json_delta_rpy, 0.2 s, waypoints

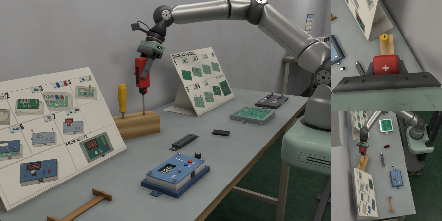R 637 240 226, 18 42 -89, 92 -40 -1, 42. Base. Camera -90 1128 422, 55 -79 -28, -82 -57 0

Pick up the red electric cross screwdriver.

{"arm": {"position": {"x": -6.7, "y": 4.5, "z": 35.0}, "rotation": {"roll": 0.0, "pitch": -0.1, "yaw": 0.0}, "grip": 0.01}}
